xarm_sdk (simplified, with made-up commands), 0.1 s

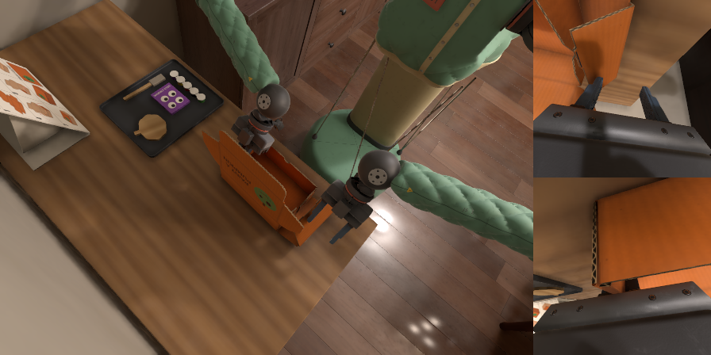R 741 -176 29, 57 -3 -82, 5 100 0, 9. L 754 135 96, 57 -2 -82, 4 100 0, 66. Base. Camera 1078 120 866, -38 -21 -90, -67 74 11
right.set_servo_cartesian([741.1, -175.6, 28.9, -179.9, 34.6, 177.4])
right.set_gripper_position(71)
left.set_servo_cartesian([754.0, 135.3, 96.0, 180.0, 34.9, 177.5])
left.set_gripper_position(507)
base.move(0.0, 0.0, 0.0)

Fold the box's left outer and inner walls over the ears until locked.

right.set_servo_cartesian([741.3, -175.4, 16.0, -180.0, 34.9, 177.3])
right.set_gripper_position(3)
left.set_servo_cartesian([752.9, 100.2, 110.6, 180.1, 34.9, 177.5])
left.set_gripper_position(510)
